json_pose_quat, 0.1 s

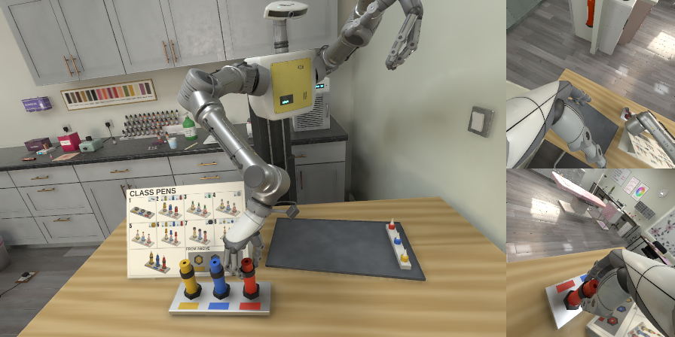R 642 -546 105, 0 0 -100, 4 -100 0, 28, tips 15 27 134, 26 72 135, 7 71 135, -11 47 60. L 693 -203 586, -42 -54 -73, -79 -17 59, 104, tips 9 10 133, 25 -112 135, 6 -113 135, -11 -113 131. Base. Camera 1109 -708 593, -83 38 -40, 46 88 -12
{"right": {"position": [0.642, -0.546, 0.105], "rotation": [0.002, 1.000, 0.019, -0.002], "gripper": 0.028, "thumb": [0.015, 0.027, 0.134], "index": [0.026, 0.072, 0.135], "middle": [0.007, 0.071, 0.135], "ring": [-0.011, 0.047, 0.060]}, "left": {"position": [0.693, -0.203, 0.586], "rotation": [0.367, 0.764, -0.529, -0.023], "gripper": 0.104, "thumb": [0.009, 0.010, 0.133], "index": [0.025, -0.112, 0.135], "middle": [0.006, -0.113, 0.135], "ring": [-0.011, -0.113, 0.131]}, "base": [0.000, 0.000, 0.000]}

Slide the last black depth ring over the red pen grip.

{"right": {"position": [0.641, -0.545, 0.093], "rotation": [0.002, 1.000, 0.020, -0.002], "gripper": 0.013, "thumb": [0.017, 0.057, 0.124], "index": [0.024, 0.056, 0.131], "middle": [0.006, 0.057, 0.129]}, "left": {"position": [0.693, -0.204, 0.586]}}
